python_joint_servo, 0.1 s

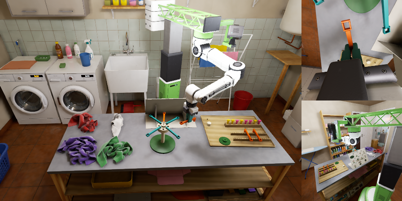R joints -5 88 104 92 -88 -76 2, 688 -325 239, 0 0 -100, -100 0 0, 9. Torso joints 585. Base. Camera 1477 -1005 1074, -74 37 -56, 44 90 0
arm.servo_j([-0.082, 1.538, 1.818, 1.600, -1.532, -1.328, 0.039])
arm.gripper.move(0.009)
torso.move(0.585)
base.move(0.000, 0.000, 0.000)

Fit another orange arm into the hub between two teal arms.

arm.servo_j([0.069, 1.565, 1.798, 1.534, -1.572, -1.342, 0.124])
arm.gripper.move(0.000)
torso.move(0.581)
